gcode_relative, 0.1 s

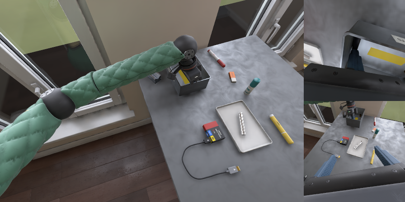R 609 -519 245, 53 62 -58, 83 -51 22, 110. L 893 -175 34, 1 -30 -95, 81 56 -17, 0. Camera 441 -154 604, 48 21 -85, 30 -95 -6

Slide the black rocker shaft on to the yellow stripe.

T2 G91 G1 X5.7 Y4.0 Z1.8
